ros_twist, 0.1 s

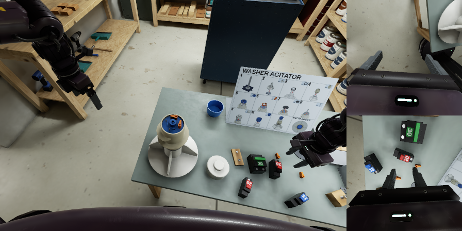R 373 -452 863, 0 0 -100, 98 20 0, 42. L 502 338 1022, 0 0 -100, -50 -87 0, 110. Base. Camera 128 3 1464, 58 3 -81, 5 -100 0

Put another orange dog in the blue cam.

right_twist: {linear: {x: -0.045, y: -0.243, z: -0.120}, angular: {x: 0.07, y: 0.05, z: -0.67}}
right_gripper: {position: 0.042}
left_twist: {linear: {x: 0.000, y: 0.000, z: 0.000}, angular: {x: 0.00, y: 0.00, z: 0.00}}
left_gripper: {position: 0.110}
cmd_vel: {linear: {x: 0.000, y: 0.000}, angular: {z: 0.00}}
